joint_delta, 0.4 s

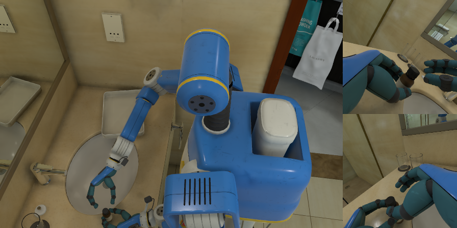R joints 40 43 -75 109 24 -18 94, 428 88 111, -27 75 -60, 94 34 1, 47, tips 15 16 124, 24 78 125, 6 78 125. L joints -14 25 -53 104 98 64 3, 416 114 52, 89 -41 -21, -42 -91 0, 24, tips 15 -26 124, 20 -65 125, 4 -65 126. Torso joints 639. Base. Camera 106 561 1274, 8 -63 -78, -99 -12 0

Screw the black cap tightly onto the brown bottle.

R458504510448521641510499t500500500i500500500m500501500 L500500500500500500500485t503471489i500518493m501511495 B500500500
